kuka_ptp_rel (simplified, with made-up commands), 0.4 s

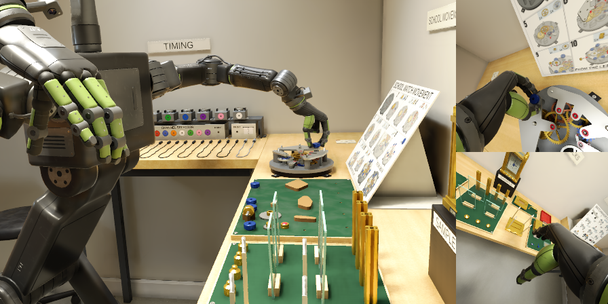R joints -16 79 58 115 86 -97 16, 349 -457 255, 0 0 -100, 100 0 0, 96, tips 15 -12 123, 21 106 124, 4 106 125, -13 107 122, -28 104 102. L joints 109 84 -117 104 55 -68 73, 457 513 66, 0 -1 -100, -72 -69 1, 24, tips 15 -27 124, 24 -66 126, 6 -66 125, -10 -41 64, -21 -39 58. Torso joints 428. Base. Camera 683 -835 344, -36 91 -21, 93 35 -5

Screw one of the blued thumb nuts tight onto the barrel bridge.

R: PTP_REL {A1 0.01, A2 -0.05, A3 0.00, A4 0.08, A5 -0.03, A6 -0.01, A7 0.03}
L: PTP_REL {A1 -5.95, A2 -15.25, A3 3.05, A4 -11.63, A5 8.49, A6 -24.73, A7 40.38}
L: GRIP(23.5)
L: SET_ring({ring_x 0.0, ring_y 1.0, ring_z 0.2})
